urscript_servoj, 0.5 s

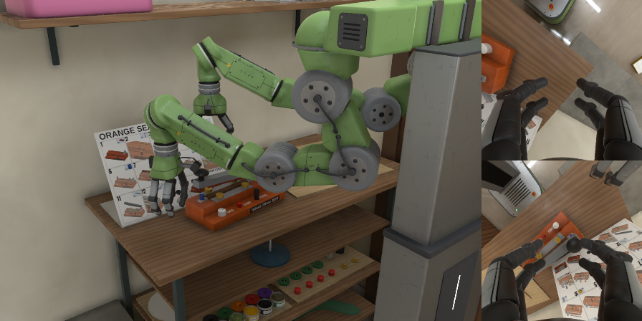R joints -48 49 40 29 109 161 101, 476 235 263, 0 0 -100, 57 82 0, 55, tips 18 -36 146, 18 36 146, -18 36 146, -18 -36 146. L joints 35 -28 94 50 113 156 23, 394 417 153, 0 0 -100, -57 82 0, 43, tips 19 30 146, 18 -29 147, -18 -30 146, -18 30 147. Torso joints 702. Base. Camera -572 876 716, 75 -54 -38, -58 -81 -1
servoj([-0.8291, 0.8510, 0.6928, 0.5011, 1.9036, 2.8017, 1.7625]) # right
rq_move(143) # right
set_thumb([0.018, -0.036, 0.146]) # right
set_index([0.018, 0.036, 0.146]) # right
set_middle([-0.018, 0.036, 0.146]) # right
set_ring([-0.018, -0.036, 0.146]) # right
servoj([0.6093, -0.4865, 1.6459, 0.8641, 1.9734, 2.7219, 0.4032]) # left
rq_move(167) # left
set_thumb([0.019, 0.030, 0.146]) # left
set_index([0.018, -0.029, 0.147]) # left
set_middle([-0.018, -0.030, 0.146]) # left
set_ring([-0.018, 0.030, 0.147]) # left
set_torso([0.702])
set_base([0.000, 0.000, 0.0000])

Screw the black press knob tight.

halt
